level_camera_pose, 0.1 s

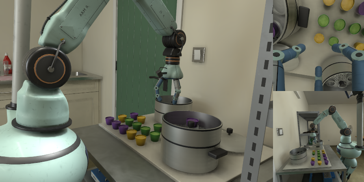R 152 206 884, 0 100 -1, -30 1 95, 66, tips 0 -41 147, 36 21 147, -35 21 147. Base. Camera 394, 1 19 98, 100 -3 0
R538552471500600499470501595066t500500500i500500500m500500500 B500500500

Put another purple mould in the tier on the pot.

R531555483500600500486500599066t500499500
